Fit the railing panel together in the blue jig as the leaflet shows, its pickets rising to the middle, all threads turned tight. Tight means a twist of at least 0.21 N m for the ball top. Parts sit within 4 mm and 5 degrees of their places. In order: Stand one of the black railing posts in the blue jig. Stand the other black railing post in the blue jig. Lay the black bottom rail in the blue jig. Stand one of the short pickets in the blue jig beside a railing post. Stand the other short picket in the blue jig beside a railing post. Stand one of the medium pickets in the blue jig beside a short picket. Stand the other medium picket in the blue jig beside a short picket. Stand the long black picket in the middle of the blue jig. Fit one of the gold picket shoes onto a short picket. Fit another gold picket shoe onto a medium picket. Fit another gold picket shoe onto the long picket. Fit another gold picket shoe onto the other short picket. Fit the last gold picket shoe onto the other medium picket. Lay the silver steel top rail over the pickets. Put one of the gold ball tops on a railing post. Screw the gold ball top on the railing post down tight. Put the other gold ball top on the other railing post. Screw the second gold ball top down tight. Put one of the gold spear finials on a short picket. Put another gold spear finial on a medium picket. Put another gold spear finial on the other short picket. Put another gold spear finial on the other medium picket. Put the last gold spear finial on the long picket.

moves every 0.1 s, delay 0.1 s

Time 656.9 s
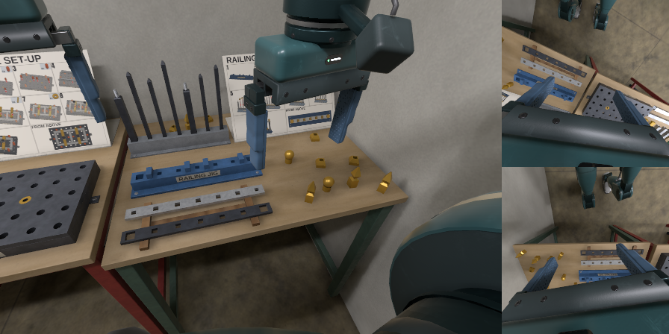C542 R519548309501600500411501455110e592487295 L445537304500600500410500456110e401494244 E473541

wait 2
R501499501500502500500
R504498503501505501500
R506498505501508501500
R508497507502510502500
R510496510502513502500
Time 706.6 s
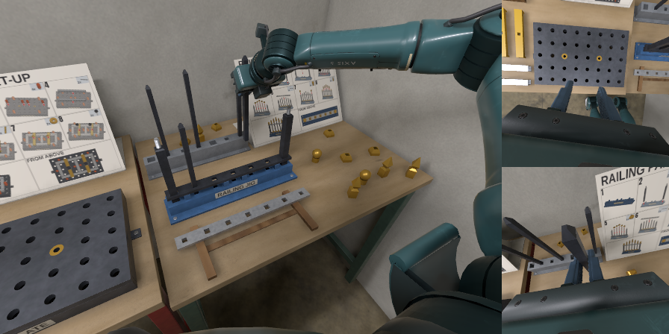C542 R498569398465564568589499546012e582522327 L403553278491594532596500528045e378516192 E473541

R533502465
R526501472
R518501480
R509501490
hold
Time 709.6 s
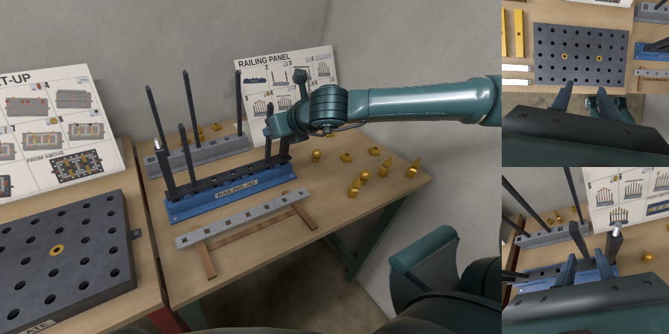C542 R516582375465564568589499546037e604533315 L403553278491594532596500528045e378516192 E473541

R503454495
R499450502e497485499
R496452507e493482503
R489459518e485480510
R483469530e476478516
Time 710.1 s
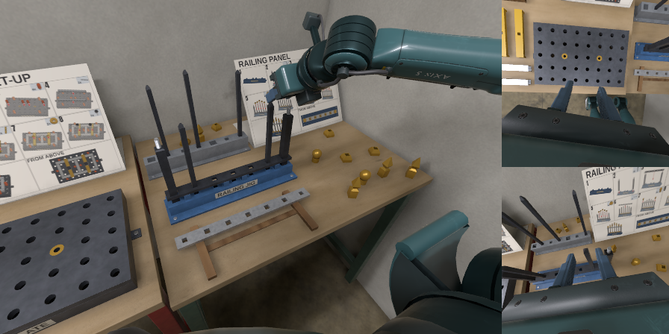C541 R516558375465564569589499546038e607528311 L403553278491594532596500528045e378516192 E473541

R478482539
R477495542
R477508542
R478517541
R481527538e469502518
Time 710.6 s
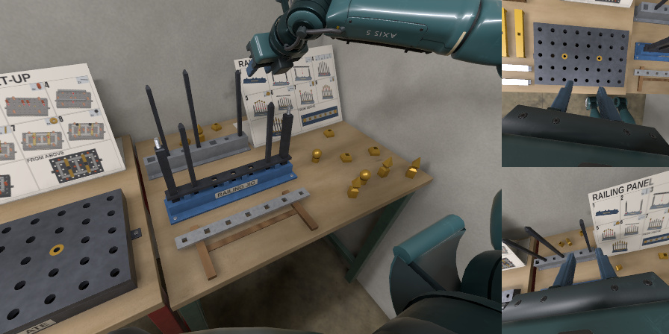C542 R504554396465564568589499546038e591520321 L403553278490594532596500528045e378516192 E473541

R484534533
R487539528
R489540523500500500500
R492533517
R495523511
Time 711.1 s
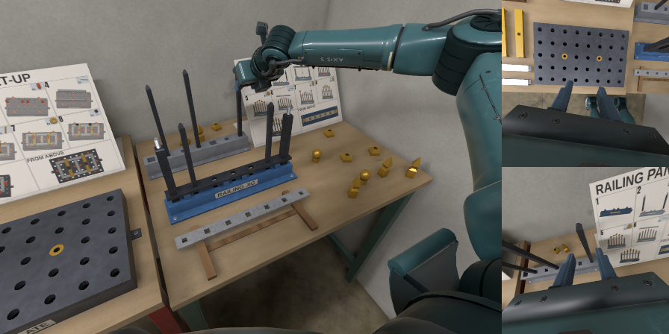C542 R496572411465565568589499546038e577524330 L403553278490594532596500528045e378516192 E473541

R498512505
R499505501
hold
hold
R497507507
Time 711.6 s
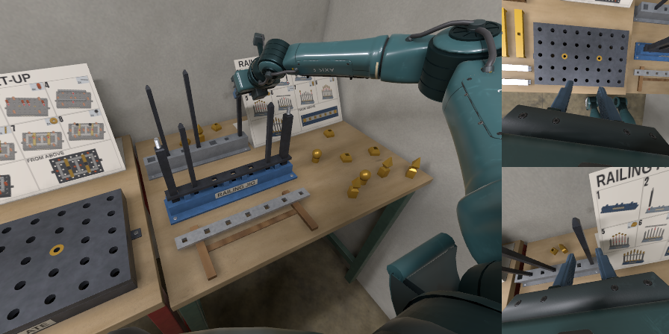C542 R495576414465564568589499546038e574527331 L403553278491594532596500528045e378516192 E473541

R493513514
R491516517
R491515517
R492513515
R494511512
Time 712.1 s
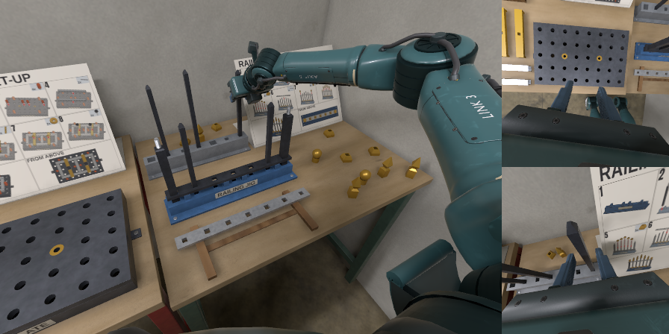C542 R491583421465565568589499546038e566531334 L403553278490594532596500528045e378516192 E473541

R497507507
hold
hold
R500500500500501500462
R500500500
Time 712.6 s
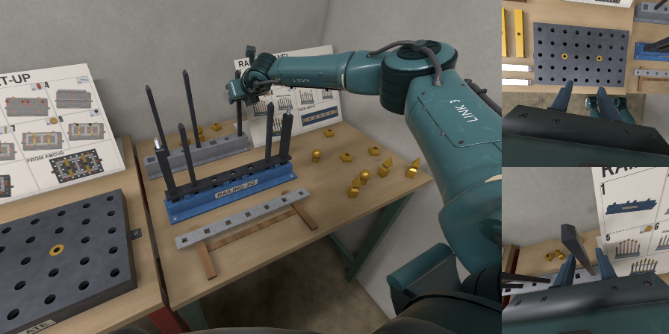C542 R490585423465565568589499546038e562534335 L403553278491594532596500528045e378516192 E473541

hold
hold
hold
hold
hold
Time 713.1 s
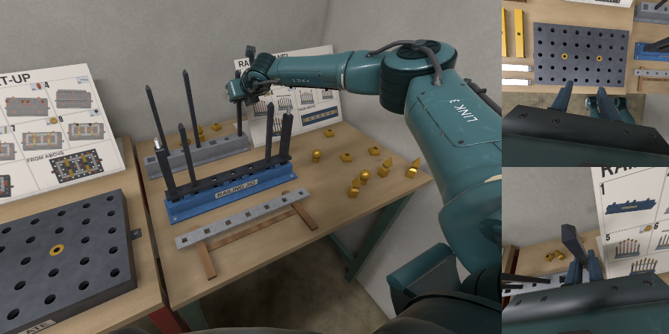C542 R490585423466565568589499546012e562534335 L403553278491594532596500528045e378516192 E473541

hold
R500487500e500491499
R500475500e501486498
R498464500e501484497
R499463499
R500462498
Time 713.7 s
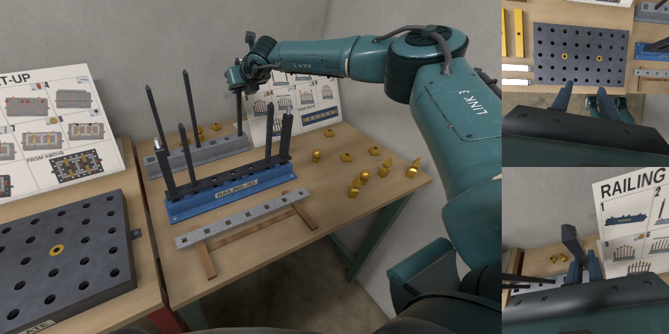C542 R490575423466565568589499545012e562529334 L403553278491594532596500528045e378516192 E473541

R501466494
R504476481
R507487466
R510496455500499500500
R511501450
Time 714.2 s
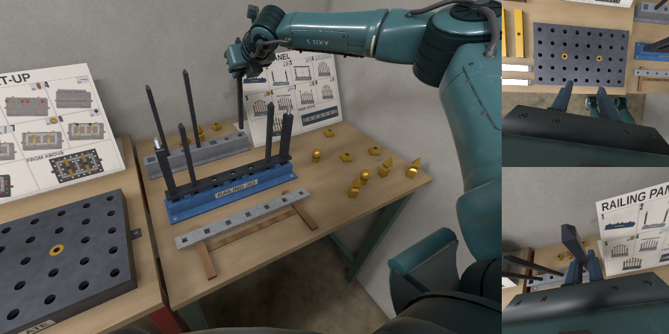C542 R492562413466564569589499545012e569522331 L403553278491594532596500528045e378516192 E473541

R511503448e534496486
R511503448e530497486
R510502450e527500487
R510503453e524503488
R507502463e518504491
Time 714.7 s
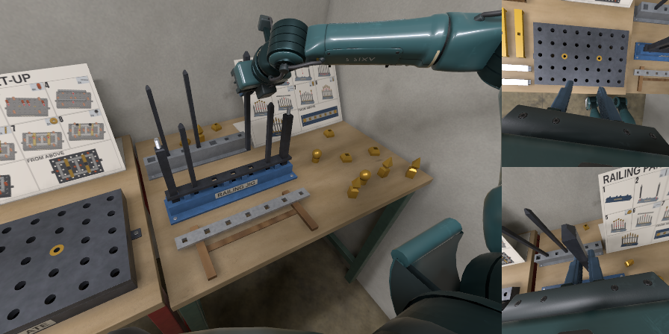C542 R498564386465564568589499546012e587521324 L403553278491594532596500528045e378516192 E473541

R505501473e513502493
R503500486e506500496
hold
hold
hold
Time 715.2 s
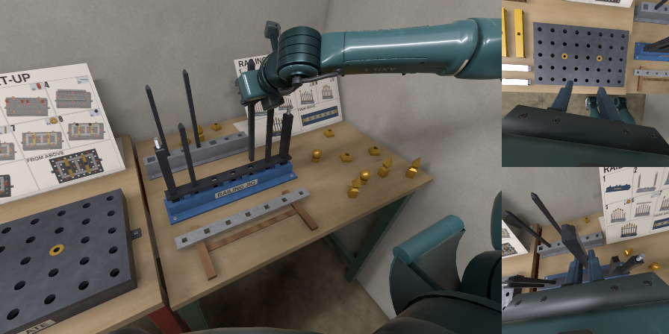C542 R501564377465565568589499546012e592521321 L403553278491594532596500528045e378516192 E473541

R499508500
R498516500501500501500
R499517500
R500513500
R500513499
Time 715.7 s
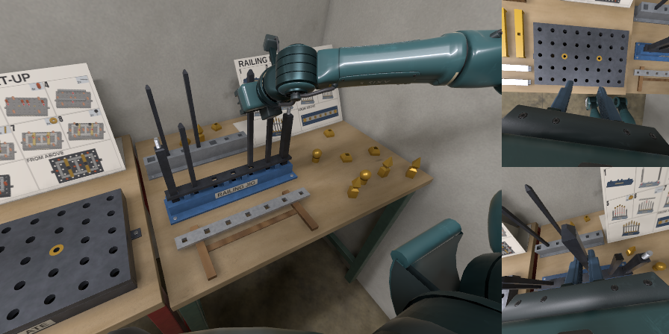C542 R500570377465564568589499546012e592523322 L403553278491594532596500528045e378516192 E473541

R500517499
R500528500
R501539501e495510505
R501547501e496510505
R502547500
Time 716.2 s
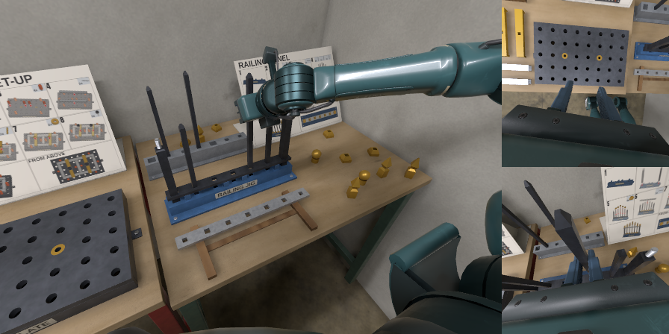C541 R499573378464560572588498547012e592526324 L403553278490594533596500528045e378516193 E473541

R502541501
R502530500
hold
hold
R502513500
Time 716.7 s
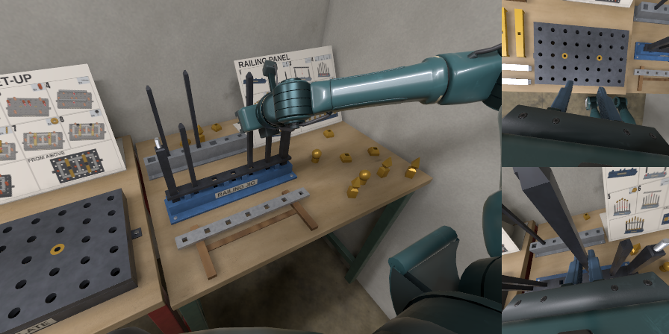C541 R499579378463560571588499547012e591528324 L403553278490594533596500528045e378516193 E473541

R502504501
R501493501
R500482501
R499473501499500500500
R500476500499500500500e500488497
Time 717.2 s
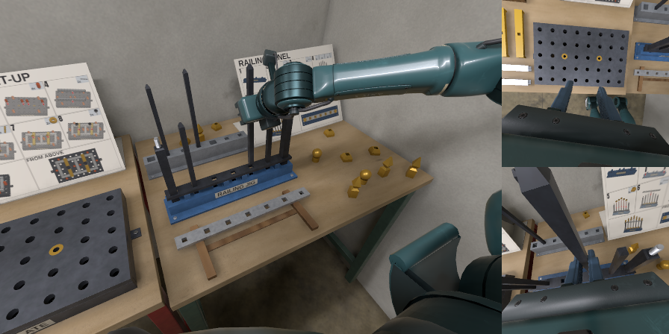C542 R500574377465564568589500546012e591526323 L403552278490594532596500528045e378515192 E473541

R502487500497500499500
R502496500496500498500
hold
hold
hold
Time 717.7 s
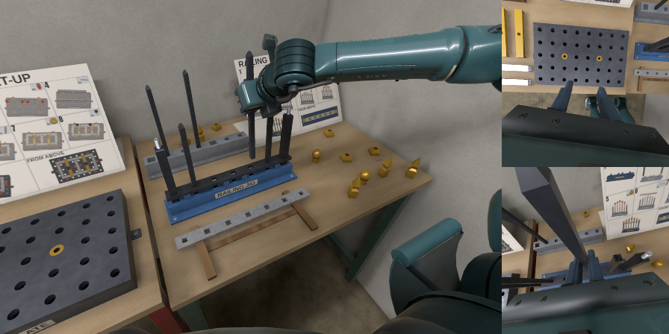C542 R500570377466568565589500546012e591522322 L403553278491594532596500528045e378516192 E473541

R500503499502500501500
R500506498504501502500
R500507497504501502500
R500505498503500502500
R500503499
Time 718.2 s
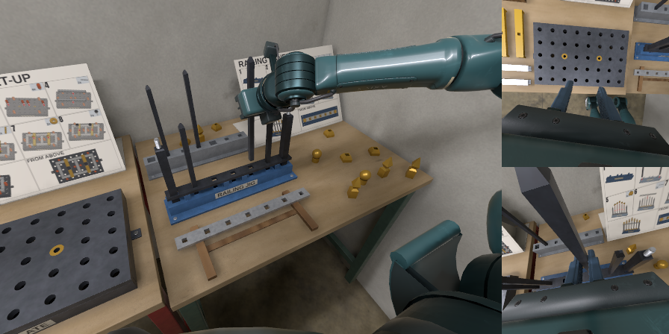C542 R500572377465564569589500546012e592524322 L403553278491594532596500528045e378516192 E473541

R500501499501500500500
hold
hold
R500504501
R500510501
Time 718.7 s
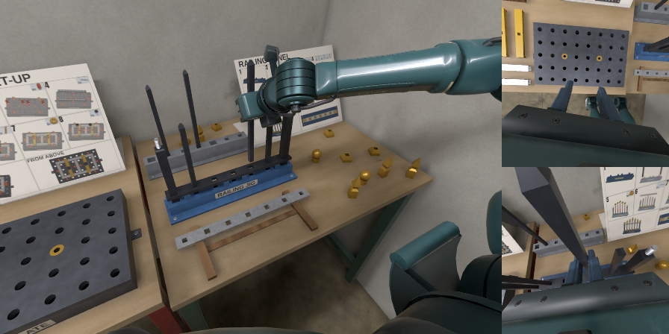C542 R500573376464563569589500546012e592525322 L403553278491594532596500528045e378516192 E473541

R500512500501500500500
R500509500
R500504500
hold
hold
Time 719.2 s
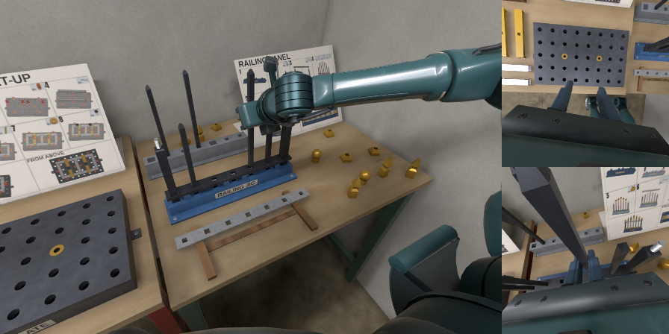C542 R500578377464562570589500546012e592527323 L403553278491594532596500528045e378516192 E473541

hold
R500500499
R500503499
R500505500
R500505500
R500504500
R500505499
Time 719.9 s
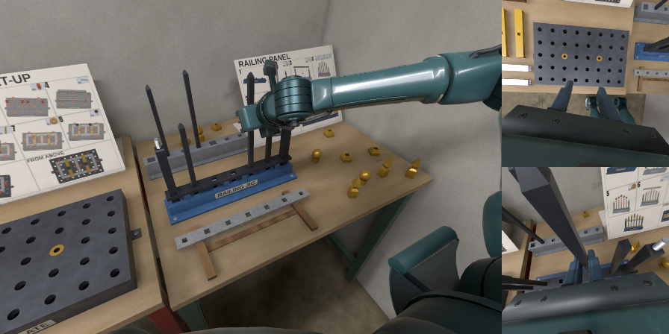C542 R500580377464562570589500546012e591528323 L403553278491594532596500528045e378516192 E473541

R500505499
R500505500
R500504500e499497500
R500504500e497498501
R500504499
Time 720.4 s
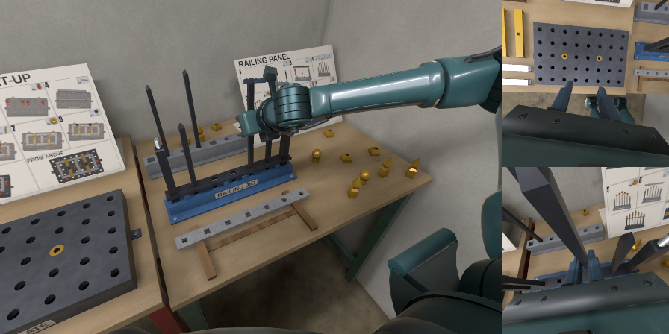C542 R500583377464562570589500546012e591528324 L403553278491594532596500528045e378516192 E473541

R501505499
R501505500
R500505500
R500505499
R500504499
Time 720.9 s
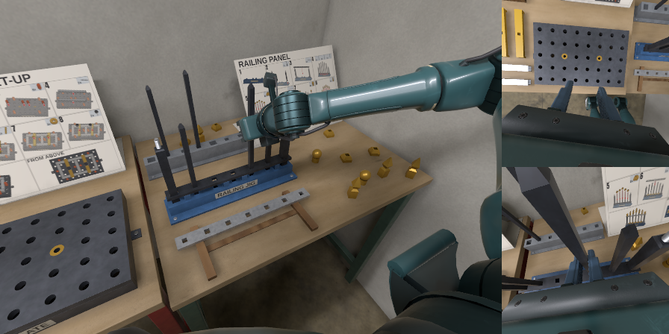C542 R500586377464562570589500546012e591530324 L403553278491594532596500528045e378516192 E473541

R500504500
R500504500
R500505499
R500505499
R500504500
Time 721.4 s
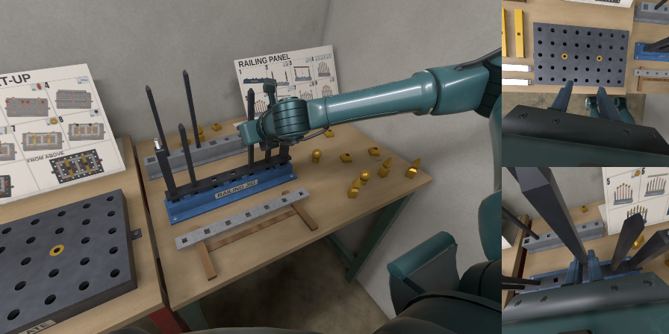C542 R500589376464562570589500546012e590531325 L403553278491594532596500528045e378516192 E473541

R500504500
R500505499
R500505499
R500504500
R500504500
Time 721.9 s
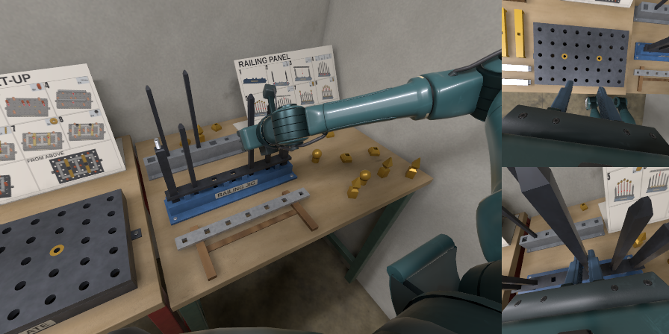C542 R500592376464562570589500546012e590533325 L403553278491594532596500528045e378516192 E473541

R500504499
R500505499
R500505500
R500505500
R500506500
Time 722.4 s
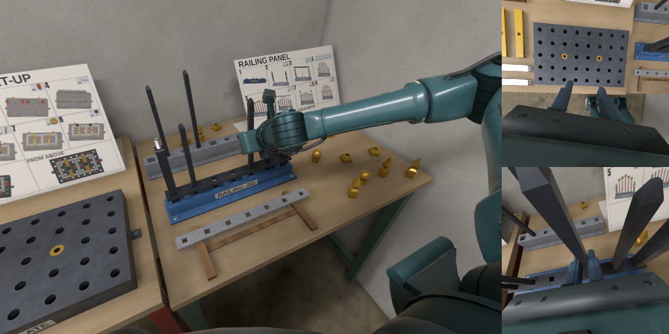C541 R500594376464562570589500546012e589534326 L403553278491594532596500528045e378516192 E473541

R500500500
hold
hold
hold
hold
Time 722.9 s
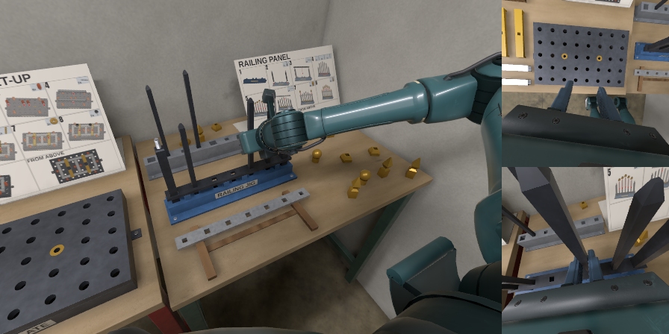C542 R500594376464562570589500546012e589534326 L403553278491594532596500528045e378516192 E473541

hold
R500500500500500500513
hold
hold
hold
R502497496
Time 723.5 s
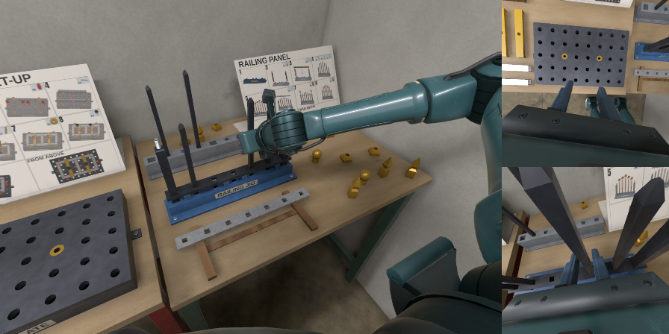C542 R500594376464562570589500546025e589534326 L403553278491594532596500528045e378516192 E473541

R507489487
R511479480500500500513
R512471477
R510462481e517488486
R505454490e511483489
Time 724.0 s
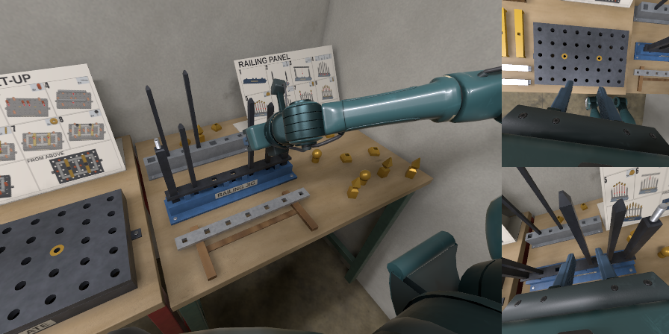C542 R504584368464562570589500546038e596532321 L403553278491594532596500528045e378516192 E473541

R501448497
R499446500
R498446501499500499500
R495447502e493478498
R486455504e485476503
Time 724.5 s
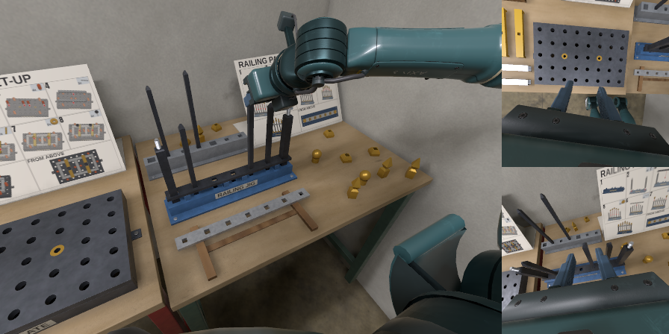C542 R505556367465563569589499546038e599524317 L403553278491594532596500528045e378516192 E473541

R470473509e471477512
R457495513e459480518
R452513514
R453523513500499500500
R455527513
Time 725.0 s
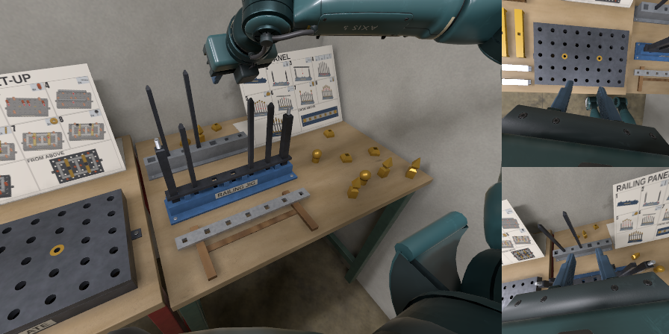C542 R486549372466563569589499546038e582513324 L403553278490594532596500528045e378516192 E473541

R454528514
R454527513500500500500
R454527513
R455527513e452511507
R455527513e452513504
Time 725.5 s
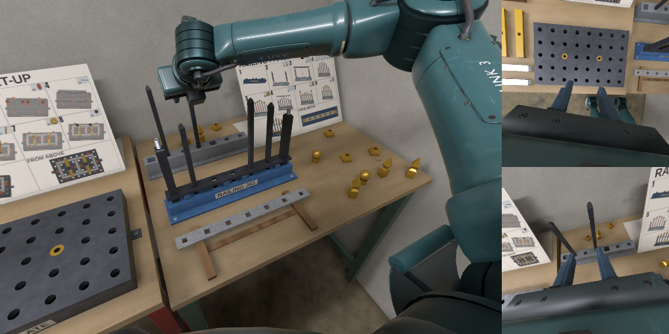C542 R461564379465564569589499546038e557517331 L403553278490594532596500528045e378516192 E473541

R456527513e453518502
R461524512e458518499
R470519510500500500500
R480512506
R491506503
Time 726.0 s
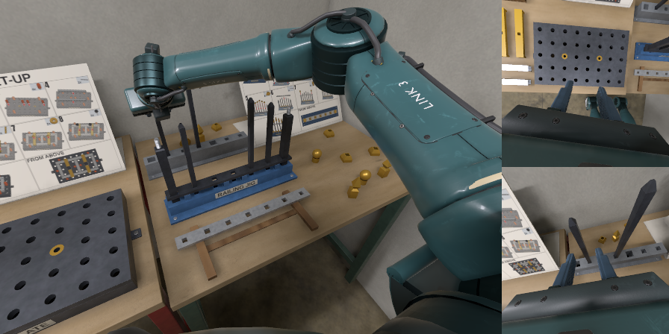C542 R441575385466564569589498546038e534524332 L403553278491594532596500528045e378516192 E473541

R498502501
hold
hold
R496506508500499501500
R493512515
R492516518
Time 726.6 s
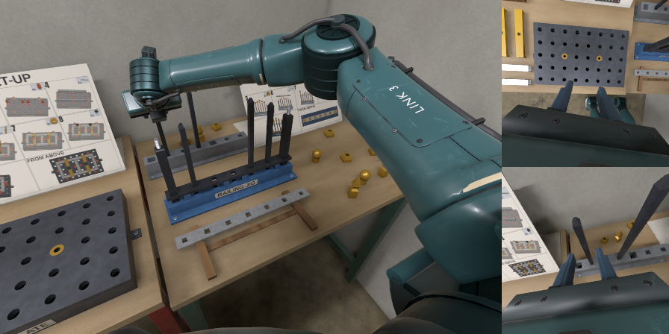C541 R439577386465564568588499547038e530527331 L403553278490594532596500528045e378516192 E473541

R491515517
R492514514
R494511512
R497506508500500500500
hold
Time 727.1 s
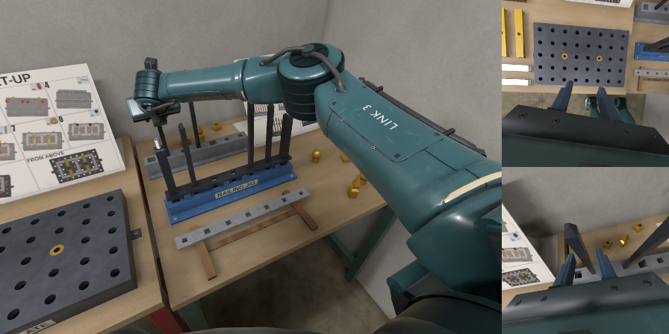C542 R435585395464564568588499547038e523534330 L403553278490594532596500528045e378516192 E473541

R500500500
R500500500500500500462
R500500500
hold
hold
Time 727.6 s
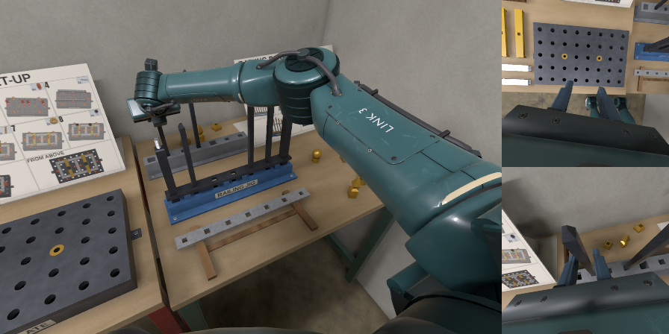C542 R434585395464564568588499547023e522535330 L403553278491594532596500528045e378516192 E473541

hold
hold
hold
hold
R500487500
R500474500
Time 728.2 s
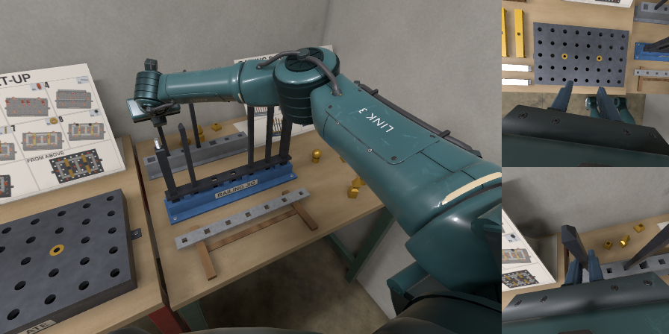C542 R435585395465564568588499547012e522535330 L403553278491594532596500528045e378516192 E473541

R500463500
R501462499
R503462499
R507466495
R519478485e526479504
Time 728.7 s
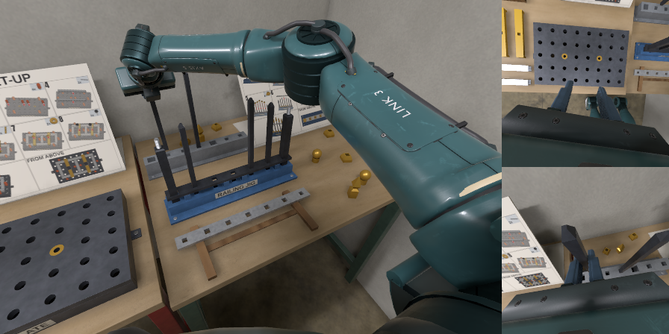C542 R435567395465564568588499547012e524527329 L403553278491594532596500528045e378516192 E473541

R532490475e541479507
R541498470e549482506
R543502467
R543503467500501500500
R543503467
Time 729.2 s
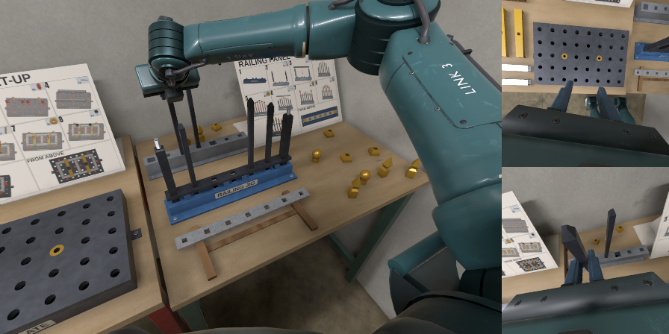C542 R454563381464564568588499547012e545517332 L403553278491594532596500528045e378516192 E473541

R543502467
R540502469e540496494
R532502475e531497494
R522502483e521498495
R511501491
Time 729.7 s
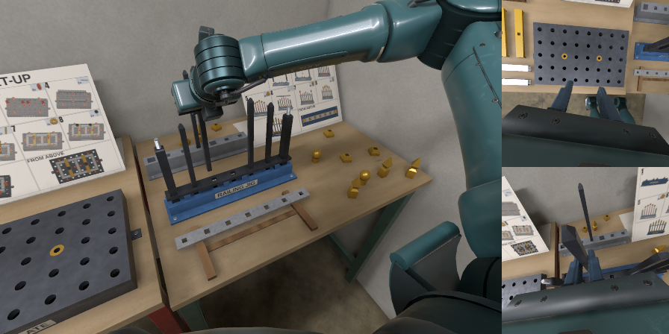C542 R474564365465564568589499546012e566516330 L403553278491594532596500528045e378516192 E473541

R504500497
hold
hold
R500508500
R500517500499500500500
R500518500
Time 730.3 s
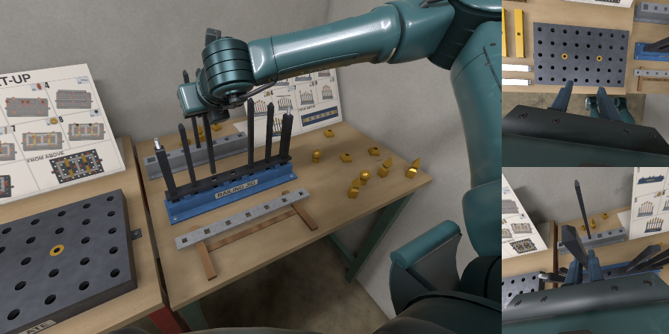C542 R476565364465564568589500546012e569516329 L403553278491594532596500528045e378516192 E473541

R500513500
R500512499
R500515499
R500521499
R500524500e496511504
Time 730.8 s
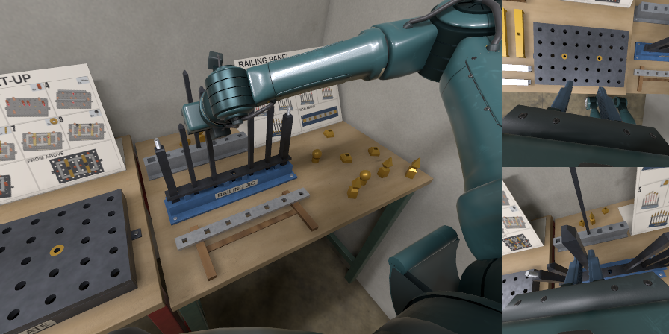C542 R476574364465565568589500546012e568520331 L403553278491594532596500528045e378516192 E473541

R500524500e495508503
R500520500
R500511499
hold
hold
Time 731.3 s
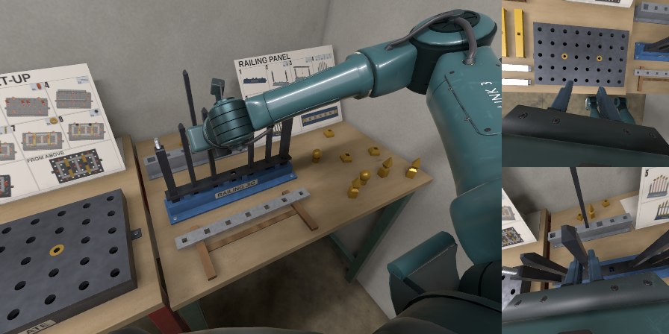C542 R476585364465565568589500546012e566525333 L403553278491594532596500528045e378516192 E473541

hold
R501501500500500500513
hold
hold
hold
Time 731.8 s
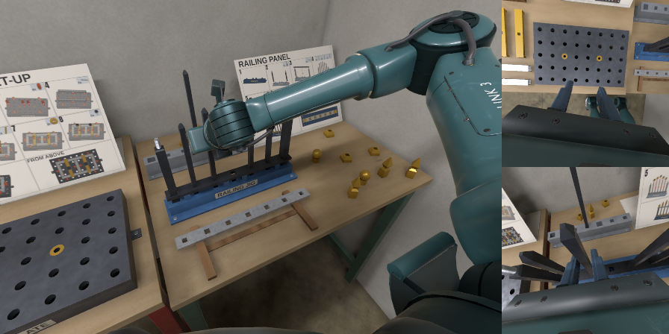C542 R476585364465564568589500546025e567525333 L403553278491594532596500528045e378516192 E473541

R500498499
R504492492
R509484484500500500513
R512475479
R511468478
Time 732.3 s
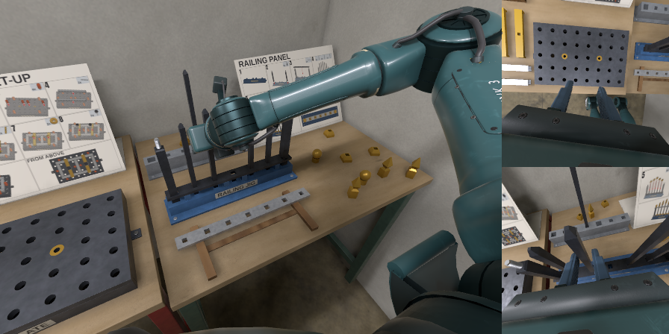C542 R478582361464564568589500546028e569524332 L403553278491594532596500528045e378516192 E473541

R507460485e510478490
R503454495e507475489
R499450502e505477490
R497452508e502480491
R492460520
